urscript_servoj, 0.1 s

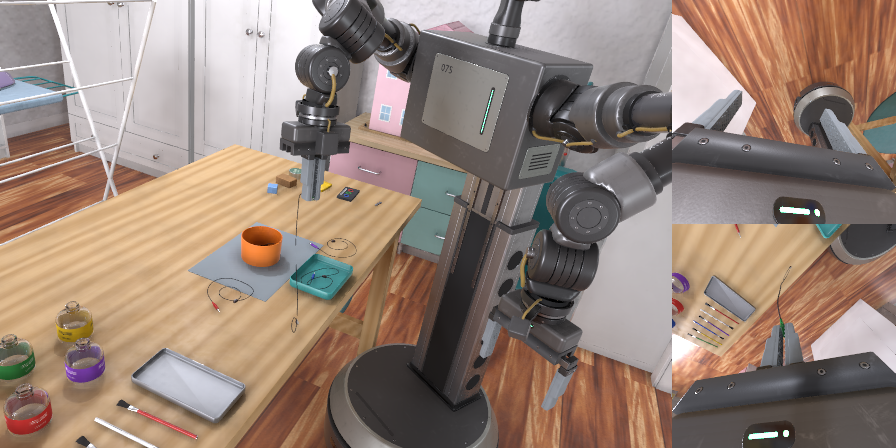R joints 115 -17 -113 56 -68 35 78, 577 101 321, 5 13 -99, -100 1 -5, 5. L joints -49 124 17 115 -48 6 137, 414 478 160, 0 0 -100, 0 -100 0, 110. Torso joints 769. Base. Camera 1038 775 693, -55 -70 -46, -82 55 13
servoj([1.9993, -0.2914, -1.9780, 0.9845, -1.1853, 0.6141, 1.3676]) # right
rq_move(243) # right
servoj([-0.8550, 2.1724, 0.2948, 2.0054, -0.8340, 0.0996, 2.3912]) # left
rq_move(0) # left
set_torso([0.769])
set_base([0.000, 0.000, 0.0000])

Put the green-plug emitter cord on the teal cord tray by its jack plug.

servoj([2.1430, -0.2575, -1.9612, 1.0399, -1.1524, 0.7190, 1.1344]) # right
rq_move(255) # right
servoj([-0.8542, 2.1743, 0.2959, 2.0077, -0.8348, 0.0992, 2.3946]) # left
set_base([0.000, 0.000, -0.0004])
